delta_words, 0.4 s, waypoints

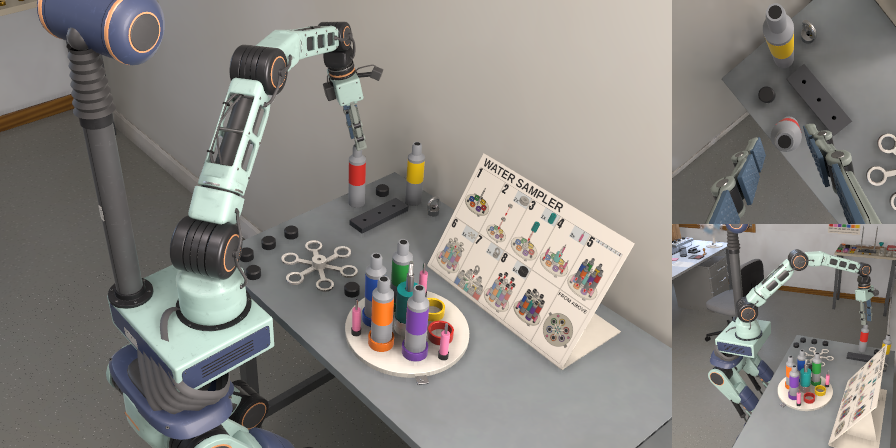R 51 1057 1806, 20 98 5, 24 0 -97, 49. Base. Camera 1264, 0 59 81, 100 0 0

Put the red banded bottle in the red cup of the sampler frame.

R down 31 tipaway 0 B500500500
